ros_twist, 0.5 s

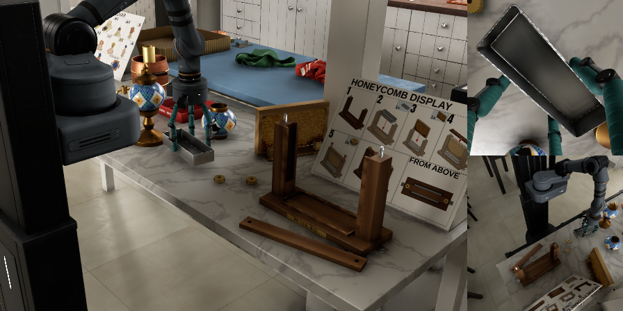R 465 160 796, 0 0 -100, -99 16 0, 97. Base. Camera -420 -992 1424, 61 67 -42, 74 -67 1

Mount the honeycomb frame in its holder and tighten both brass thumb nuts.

twist: {linear: {x: -0.053, y: -0.167, z: 0.092}, angular: {x: 0.00, y: 0.01, z: 0.04}}
gripper: {position: 0.087}
cmd_vel: {linear: {x: 0.000, y: 0.000}, angular: {z: 0.000}}
